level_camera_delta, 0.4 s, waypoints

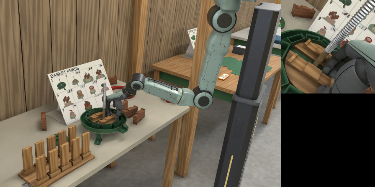R -84 836 1539, -3 100 -3, -81 0 59, 27, tips 20 34 147, 30 81 150, 7 79 149, -14 51 67. Base. Camera 930, 3 41 91, 100 -8 0

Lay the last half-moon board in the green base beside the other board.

R501493500500500500501t499501501i500498499m501499500r500497511
